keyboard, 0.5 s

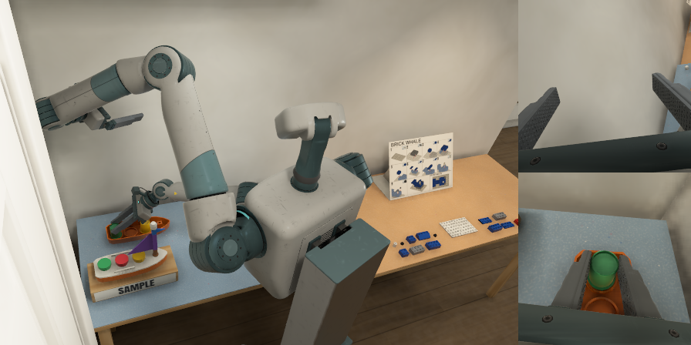R -427 1254 1127, -72 66 -21, -28 -1 96, 37. L -338 677 1121, 49 27 83, 72 41 -56, 128. Camera 1317, 7 63 77, 99 -11 0

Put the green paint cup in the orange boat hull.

R> f5 x11
